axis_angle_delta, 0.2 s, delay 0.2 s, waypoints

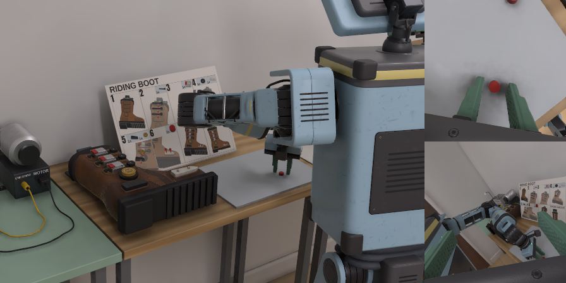R 344 -204 485, 12 99 -7, 93 -14 -35, 110. L 386 105 31, 25 -14 -96, -51 -86 -1, 31. Base. Camera -1331 857 978, 87 -26 -42, -27 -96 5

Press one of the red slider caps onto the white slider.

right position: -0.1 0.0 0.0; rotation: 0.79 -0.14 0.59 0.2
left position: 0.1 -0.2 -0.4; rotation: -0.05 0.08 -1.00 0.3
base: 0.0 0.0 0.0
